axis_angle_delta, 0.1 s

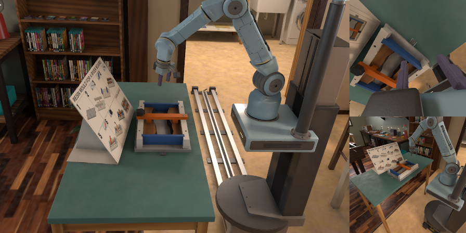R 556 -40 948, 11 -8 -99, -60 -80 0, 56. Base. Camera 598 1338 1555, -7 -87 -49, -100 6 5

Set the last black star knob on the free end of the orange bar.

position: -3.3 -5.9 0.1; rotation: -0.53 -0.70 -0.49 2.1
base: 0.0 0.0 0.0
